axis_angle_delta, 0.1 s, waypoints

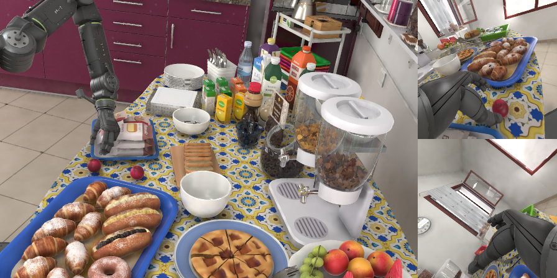R 486 -57 1085, 32 93 16, 94 -33 4, 81, tips 13 -10 103, 18 89 104, 3 90 105, -11 90 102, -24 88 86. L 180 390 814, 3 -40 -91, -100 -2 -3, 58, tips 13 -5 105, 19 -75 105, 6 -75 105, -9 -33 55, -18 -32 50. Camera 1300 -162 1548, -65 58 -48, 63 77 9

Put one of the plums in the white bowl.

right position: 0.1 0.0 0.0; rotation: 0.76 -0.62 0.21 0.1
left position: 0.5 -1.0 -1.9; rotation: 0.41 0.03 -0.91 10.1; gripper: 5.9; thumb: 0.0 0.0 0.0; index: 0.0 0.0 0.0; middle: 0.0 0.0 0.0; ring: 0.0 0.0 0.0; little: 0.1 0.0 0.1
